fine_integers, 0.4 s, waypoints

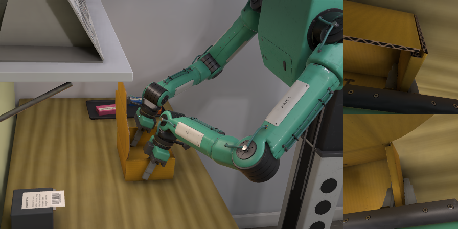R 551 -211 23, 36 1 -93, 0 -100 -1, 14. L 545 19 25, 38 0 -93, 0 100 0, 13. Base. Camera 822 1290 862, -24 -87 -42, -97 22 9
55059,-21147,2277,-30824,11,-5672,1362,54539,1867,2529,26,27571,-54,1298,0,0,0

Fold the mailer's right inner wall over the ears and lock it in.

54625,-21257,-47,-30963,-46,-6009,1362,54386,1944,750,46,27531,51,1295,-11,-7,-3
